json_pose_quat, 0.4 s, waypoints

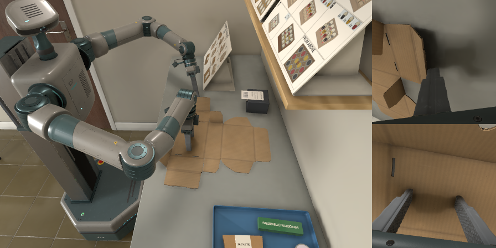R 610 -108 15, 2 0 -100, 13 99 0, 79. L 648 198 55, 19 -49 -85, 7 87 -49, 0. Base. Camera 644 -861 845, -5 72 -69, 100 2 -5
{"right": {"position": [0.610, -0.108, 0.015], "rotation": [0.009, 0.063, 0.998, -0.001], "gripper": 0.079}, "left": {"position": [0.648, 0.198, 0.055], "rotation": [0.100, 0.010, 0.962, -0.255], "gripper": 0.000}, "base": [0.000, 0.000, 0.000]}

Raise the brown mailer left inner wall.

{"right": {"position": [0.608, -0.108, 0.003], "rotation": [0.007, 0.060, 0.998, 0.000]}, "left": {"position": [0.649, 0.168, 0.055], "rotation": [0.039, 0.048, 0.948, -0.313]}}
